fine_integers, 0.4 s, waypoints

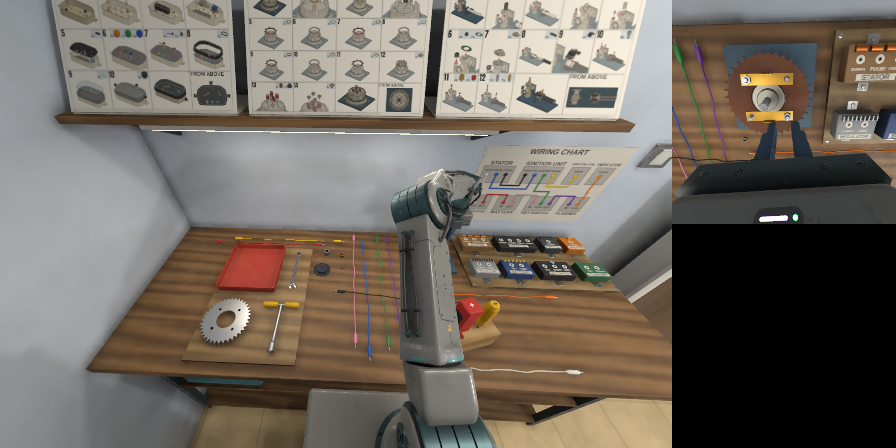R 659 -220 141, -1 0 -100, 6 -100 0, 20. Base. Head 2 41. Camera 8 153 760, 75 3 -66, 4 -100 0
65916,-22049,14055,31399,982,-125,2008,0,0,0,398,7190

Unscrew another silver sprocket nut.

65903,-22585,10076,31368,-205,-112,2008,-3,0,-1,401,7188
